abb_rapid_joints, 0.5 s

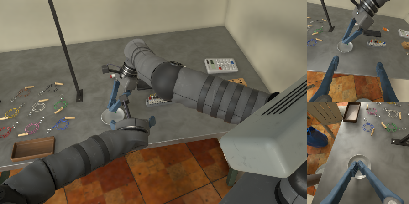R joints 97 -23 123 61 -52 -95 94, 704 -132 913, 14 51 -85, 96 -27 0, 1. L joints 90 20 -104 114 55 -66 -86, 545 -105 967, 58 -46 -67, -62 -78 0, 124. Camera 27 278 1705, 52 -48 -71, -71 -70 -4
T_ROB_R: MoveAbsJ [96.9,-23.1,122.9,60.7,-52.0,-94.5,93.6], vmax, fine, tool0;
T_ROB_R: g_MoveTo 0.5;
T_ROB_L: MoveAbsJ [90.4,19.7,-104.0,113.6,54.9,-66.0,-86.0], vmax, fine, tool0;
T_ROB_L: g_MoveTo 124.0;

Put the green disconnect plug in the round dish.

T_ROB_R: MoveAbsJ [94.6,-22.3,122.5,58.3,-51.8,-93.0,93.4], vmax, fine, tool0;
T_ROB_R: g_MoveTo 0.0;
T_ROB_L: MoveAbsJ [90.4,19.6,-104.0,113.6,55.1,-66.1,-86.1], vmax, fine, tool0;
